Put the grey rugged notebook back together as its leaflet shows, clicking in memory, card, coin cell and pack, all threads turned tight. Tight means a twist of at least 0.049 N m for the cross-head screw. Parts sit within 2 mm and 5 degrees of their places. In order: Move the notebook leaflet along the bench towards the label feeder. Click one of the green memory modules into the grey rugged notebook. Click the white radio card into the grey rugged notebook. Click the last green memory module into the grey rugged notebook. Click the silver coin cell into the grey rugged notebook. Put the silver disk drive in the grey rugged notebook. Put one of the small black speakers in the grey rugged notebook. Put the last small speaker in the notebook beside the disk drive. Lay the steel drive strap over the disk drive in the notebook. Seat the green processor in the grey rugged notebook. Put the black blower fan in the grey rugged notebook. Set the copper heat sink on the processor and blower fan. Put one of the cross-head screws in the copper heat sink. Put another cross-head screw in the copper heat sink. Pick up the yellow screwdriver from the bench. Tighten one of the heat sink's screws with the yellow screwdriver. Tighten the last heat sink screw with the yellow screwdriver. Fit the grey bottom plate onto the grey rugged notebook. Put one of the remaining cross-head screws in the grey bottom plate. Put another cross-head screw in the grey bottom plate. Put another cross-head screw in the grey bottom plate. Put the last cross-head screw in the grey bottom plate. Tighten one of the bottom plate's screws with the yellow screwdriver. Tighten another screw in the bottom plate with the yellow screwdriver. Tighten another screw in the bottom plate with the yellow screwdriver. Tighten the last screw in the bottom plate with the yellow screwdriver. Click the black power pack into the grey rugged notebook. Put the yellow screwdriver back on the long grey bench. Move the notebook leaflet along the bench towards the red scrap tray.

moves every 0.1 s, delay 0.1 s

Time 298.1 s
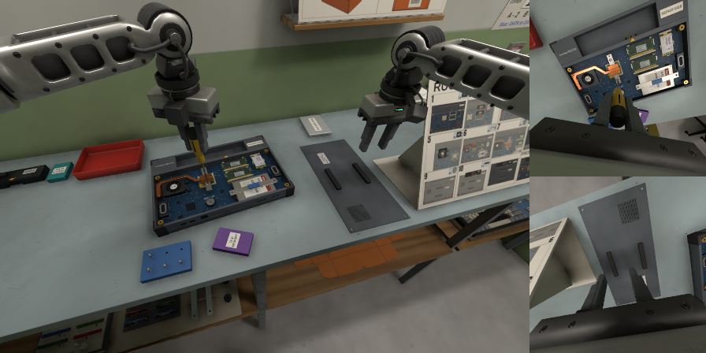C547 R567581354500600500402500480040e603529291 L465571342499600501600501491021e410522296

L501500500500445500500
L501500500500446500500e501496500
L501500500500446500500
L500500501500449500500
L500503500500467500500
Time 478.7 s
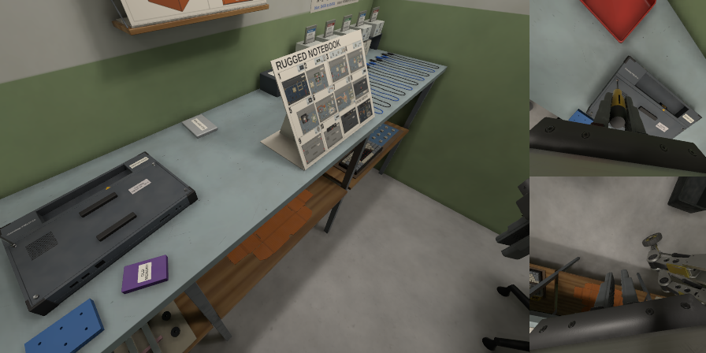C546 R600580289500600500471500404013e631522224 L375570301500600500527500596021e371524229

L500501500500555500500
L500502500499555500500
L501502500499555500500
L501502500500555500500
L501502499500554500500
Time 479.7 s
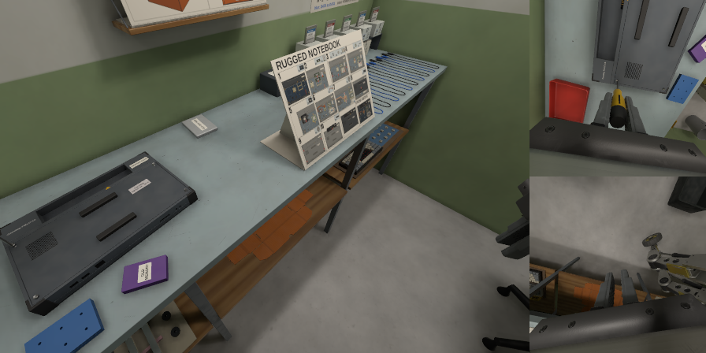C547 R600580289500600500471500404013e631522224 L376570301500600500567500425021e371524229

L500501499500555500500
L500502499500554500500
L500501499500554500500
L499501500500555500500
L499501500500555500500e499503500
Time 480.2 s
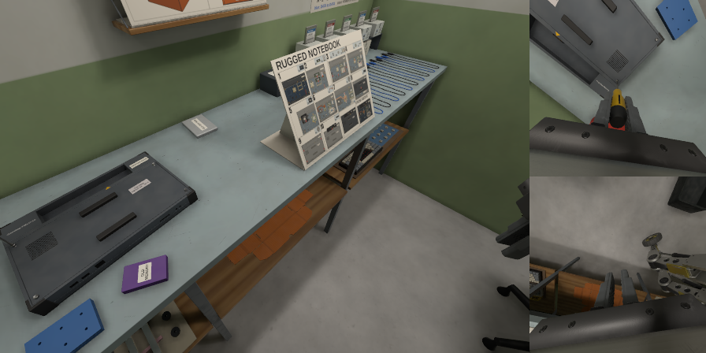C546 R600580289500600500471500404013e631522224 L376570300500600500472500404021e371523228

L499502500500555500500
L499501500500555500500
L499501500500551500500
L500498500500532500500
L500496500500508500500
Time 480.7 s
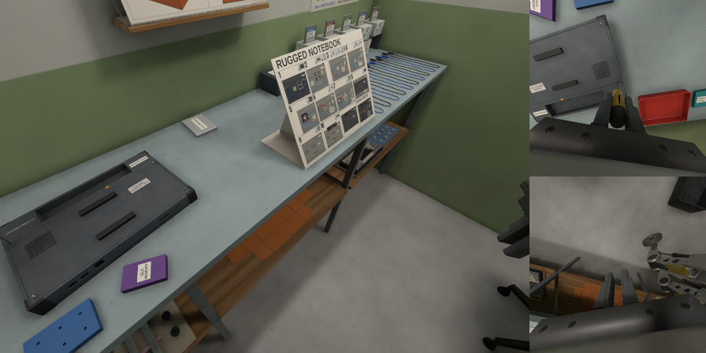C547 R600579289500600500471500404013e631522224 L375569300500600500404500472021e371523228

L501496500500480499500
L501498501500457500500
L501499501500447500500
L501499501500446500500
L501500501500445500500
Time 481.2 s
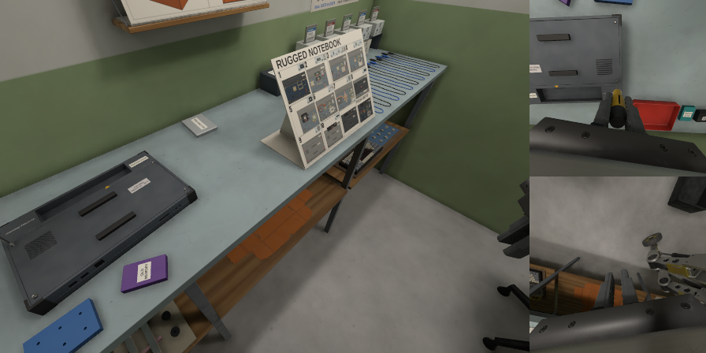C547 R600579289500600500471500404013e631522224 L376568300500600500424500435021e371523229

L500500501500445500500
L500500501500445500500
L500500501500446500500
L500500502500446501500
L499500502500445501500
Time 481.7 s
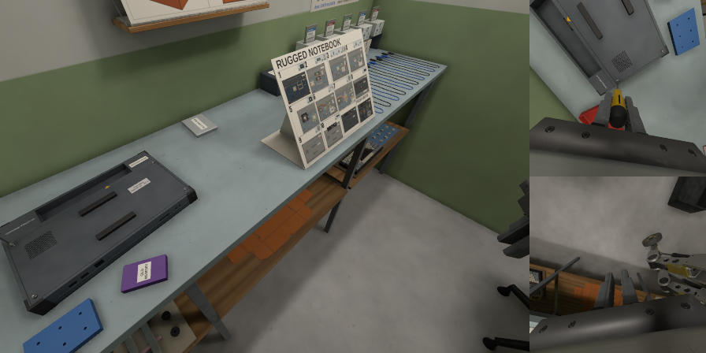C547 R600579289500600500471500404013e631522224 L376568300500600500515500401021e371523229

L499500501500445500500
L499500500501445500500
L499500500501445500500
L499499500500445500500
L499499500500446500500
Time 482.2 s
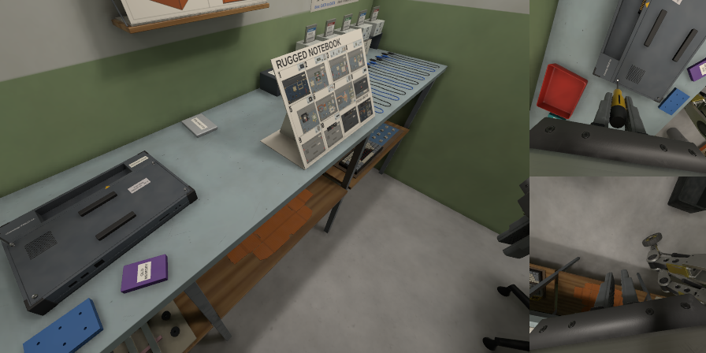C547 R600579289500600500471500404013e631522224 L375568301500600500592500461021e371523229

L499500500500446500500
L499500500500445500500
L499500500500445500500
L499500500500445500500
L499500499500445500500
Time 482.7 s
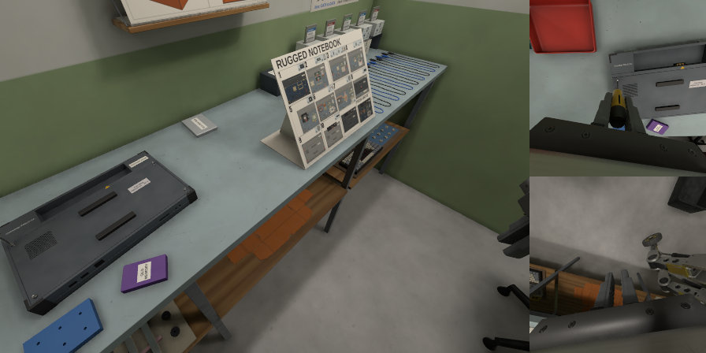C547 R600579289500600500471500404013e631522224 L375568301500600500587500549021e371523229

L500500499500445500500
L500500499500446500500
L500500498500446500500
L501500498500449500500
L501499499500468500500e499500500
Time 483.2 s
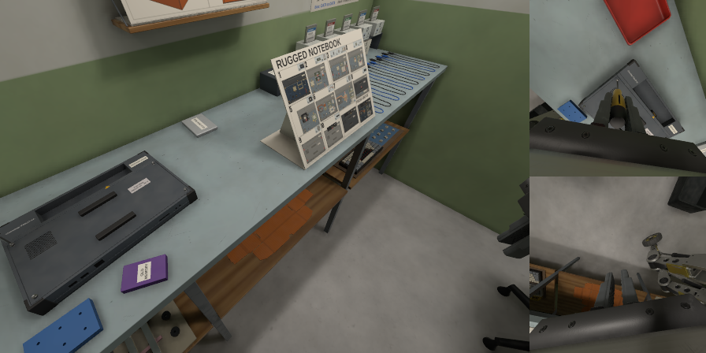C547 R600579289500600500471500404013e631522224 L375568300500600500494500600021e371522229

L501500500500488499500e499501500
L500503501
L500506500500500500500
hold
hold
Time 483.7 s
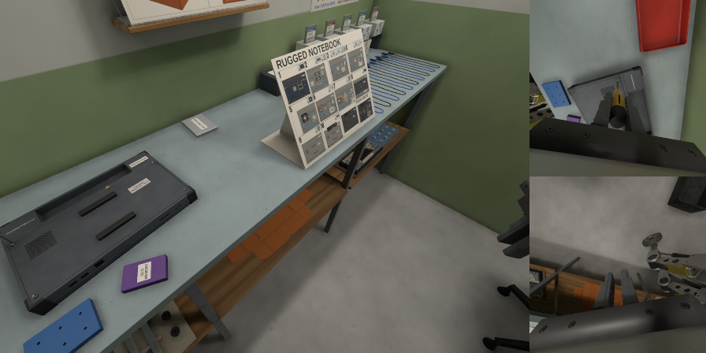C547 R600579289500600500471500404013e631522224 L375568300501600500465500594021e371523228

Le499501500
hold
hold
hold
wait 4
Re500492500 L500500500e500492500
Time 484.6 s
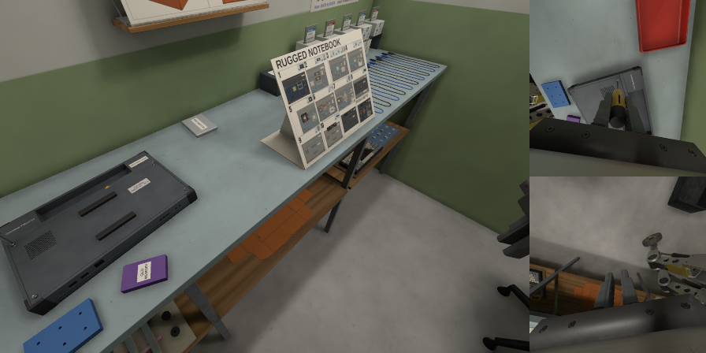C546 R600579289500600500471500404013e631522224 L375568300500600501465499594021e371523228

L500497500
L499497500
L498499499
L497499499
L497500499
